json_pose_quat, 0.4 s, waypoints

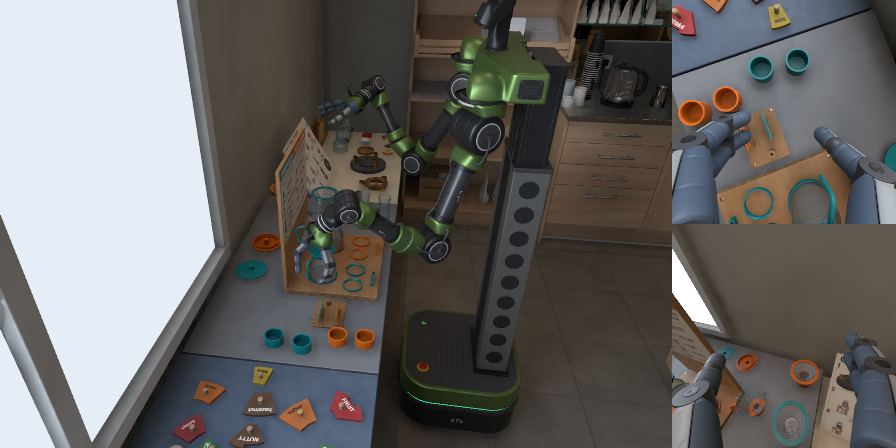R 597 -219 397, 85 40 -34, 42 -91 0, 126, tips 0 -75 146, 12 74 147, -12 74 147. L 526 475 163, 16 36 -92, 91 -42 0, 69, tips 0 42 146, 12 -44 147, -12 -44 147. Base. Camera 248 1663 1075, 14 -84 -52, -99 -16 -1
{"right": {"position": [0.597, -0.219, 0.397], "rotation": [0.124, -0.800, -0.177, -0.560], "gripper": 0.126, "thumb": [0.000, -0.075, 0.146], "index": [0.012, 0.074, 0.147], "middle": [-0.012, 0.074, 0.147]}, "left": {"position": [0.526, 0.475, 0.163], "rotation": [0.111, -0.826, -0.526, -0.170], "gripper": 0.069, "thumb": [0.000, 0.042, 0.146], "index": [0.012, -0.044, 0.147], "middle": [-0.012, -0.044, 0.147]}, "base": [0.000, 0.000, 0.000]}

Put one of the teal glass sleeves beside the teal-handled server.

{"right": {"position": [0.597, -0.218, 0.397], "rotation": [0.124, -0.799, -0.176, -0.561]}, "left": {"position": [0.519, 0.603, 0.080], "rotation": [0.059, -0.877, -0.461, -0.117], "gripper": 0.074, "thumb": [0.000, 0.046, 0.146], "index": [0.012, -0.045, 0.147], "middle": [-0.012, -0.045, 0.147]}}
